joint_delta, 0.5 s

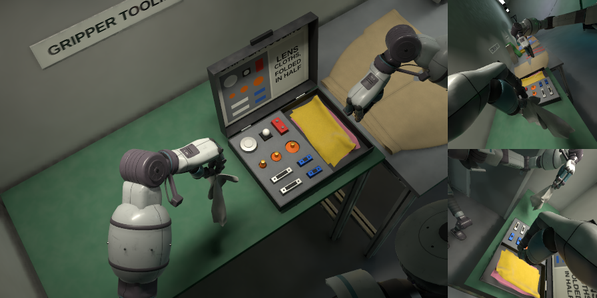R joints 137 42 -79 100 128 -80 -45, 648 -47 236, 0 0 -100, -30 95 0, 0, tips 20 47 152, 27 63 155, 9 54 85. L joints 105 85 -33 105 132 -84 -32, 556 424 321, 7 -23 -97, -43 87 -24, 0, tips 22 -51 151, 31 -67 154, 6 -65 152. Torso joints 286. Base. Camera -41 510 1490, 48 -10 -87, -27 -96 -4

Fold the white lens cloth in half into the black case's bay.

R500500500500500499500500t501502499i500503500m500500500 L468586482493547477398500t502484494i498512495m500502499 B500500500
